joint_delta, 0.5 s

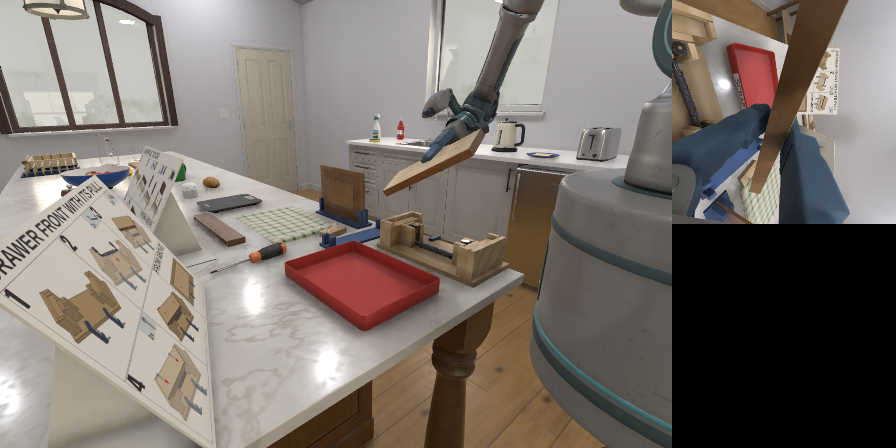R joints 36 56 88 44 87 -37, 517 -138 245, -5 89 -46, 41 44 80, 18. Torso joints 423. Base. Camera -5 560 374, 75 -58 -33, -62 -78 -2

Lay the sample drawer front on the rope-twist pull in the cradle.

R594684506660598142482 B500500500
